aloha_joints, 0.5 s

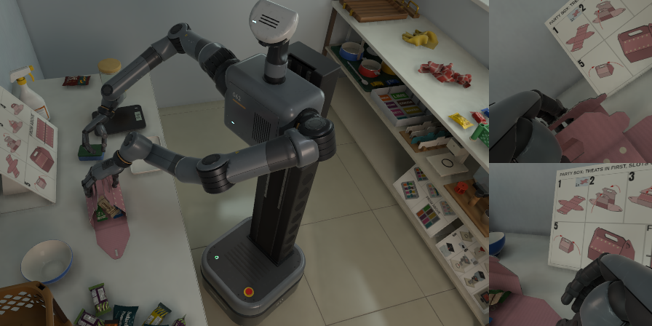R joints -32 80 4 95 138 -25 -15, 439 -501 92, 23 63 -75, 94 -35 -1, 18, tips 17 30 124, 25 64 125, 6 64 125, -14 65 121. L joints 83 -7 -100 66 33 -59 98, 522 -301 124, 16 -6 -99, -92 35 -17, 67, tips 17 -8 124, 28 -92 126, 6 -92 125, -17 -96 121. Torso joints 721. Base. Camera 801 630 1209, -50 -47 -73, -74 67 7
[1.453, -0.116, -1.747, 1.160, 0.580, -1.025, 1.709, 0.70, 0.017, -0.008, 0.124, 0.028, -0.092, 0.126, 0.006, -0.092, 0.125, -0.017, -0.096, 0.121, -0.554, 1.402, 0.071, 1.654, 2.416, -0.444, -0.263, 0.19, 0.017, 0.030, 0.124, 0.025, 0.064, 0.125, 0.006, 0.064, 0.125, -0.014, 0.065, 0.121, 0.721, 0.000, 0.000, 0.000]

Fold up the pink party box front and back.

[1.443, -0.114, -1.764, 1.167, 0.520, -1.026, 1.755, 0.65, 0.017, -0.010, 0.124, 0.028, -0.091, 0.126, 0.006, -0.090, 0.125, -0.017, -0.096, 0.121, -0.532, 1.376, 0.057, 1.625, 2.403, -0.463, -0.278, 0.19, 0.017, 0.029, 0.124, 0.025, 0.064, 0.125, 0.006, 0.064, 0.125, -0.014, 0.065, 0.121, 0.721, 0.000, 0.000, 0.000]
